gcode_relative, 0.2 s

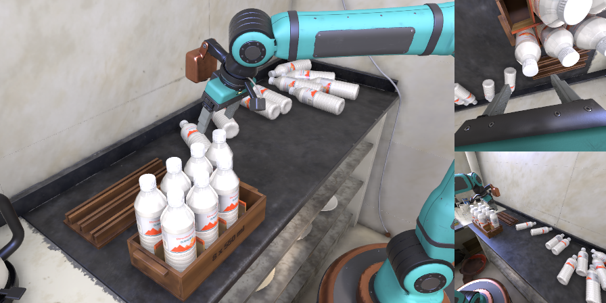R 592 166 260, 39 -12 -91, 30 95 0, 82. Camera 265 850 676, 33 -76 -55, -91 -41 1

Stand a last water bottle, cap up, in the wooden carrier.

G91 G1 X35.3 Y-45.9 Z-16.0 A-0.5 B-1.3 C-6.1 S82.1
